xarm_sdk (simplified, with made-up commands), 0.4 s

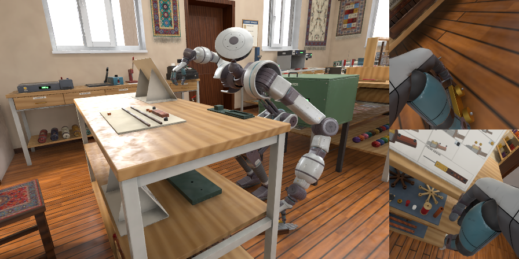R 466 -431 896, -1 -1 -100, 100 0 -1, 30, tips 21 33 153, 30 83 154, 6 83 154. L 180 406 31, 0 0 -100, -97 25 0, 62, tips 22 -2 155, 21 -114 156, 8 -56 79. Camera 1108 1272 1034, -39 -88 -29, -91 42 -4
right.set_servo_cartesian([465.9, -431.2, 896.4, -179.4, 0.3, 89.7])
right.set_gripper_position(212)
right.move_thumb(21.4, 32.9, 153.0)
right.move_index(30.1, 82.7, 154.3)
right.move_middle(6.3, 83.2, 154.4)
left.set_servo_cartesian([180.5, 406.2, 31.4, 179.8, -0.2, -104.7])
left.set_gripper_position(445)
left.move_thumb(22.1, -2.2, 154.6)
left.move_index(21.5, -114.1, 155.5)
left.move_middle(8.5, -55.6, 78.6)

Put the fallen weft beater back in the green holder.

right.set_servo_cartesian([465.9, -431.3, 896.4, -179.4, 0.3, 89.7])
right.set_gripper_position(210)
right.move_thumb(21.4, 32.7, 153.0)
right.move_index(30.0, 82.7, 154.3)
right.move_middle(6.3, 83.3, 154.3)
left.set_servo_cartesian([181.9, 409.5, 37.7, 179.8, -4.3, -104.7])
left.set_gripper_position(337)
left.move_thumb(22.3, -33.9, 154.3)
left.move_index(24.6, -79.7, 154.5)
left.move_middle(8.5, -55.3, 78.8)
